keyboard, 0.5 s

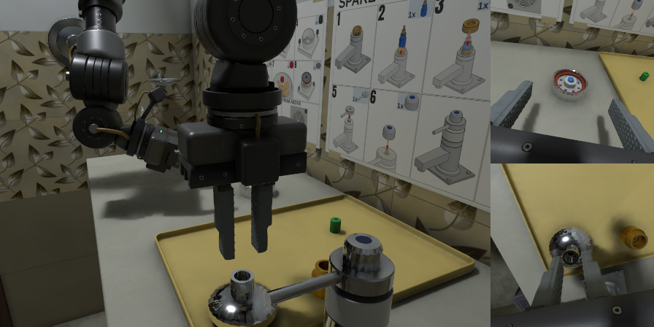R -4 179 308, -1 100 1, 93 0 37, 24. L -65 192 626, 91 38 18, 19 0 -98, 96. Camera 264, 0 30 95, 100 1 0

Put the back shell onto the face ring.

R> a1 f5 s4
